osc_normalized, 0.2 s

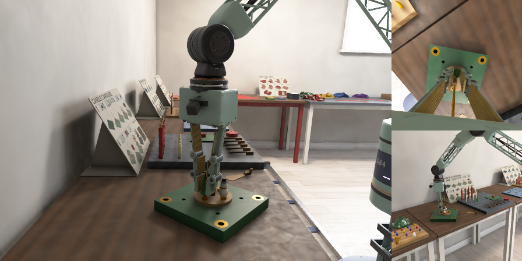R 861 350 85, 0 -1 -100, 78 -63 0, 21. Camera 917 1035 381, -4 -97 -22, -100 3 3

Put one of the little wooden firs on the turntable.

[-0.002, -0.002, -0.026, 0.000, 0.000, 0.000, 0.85]
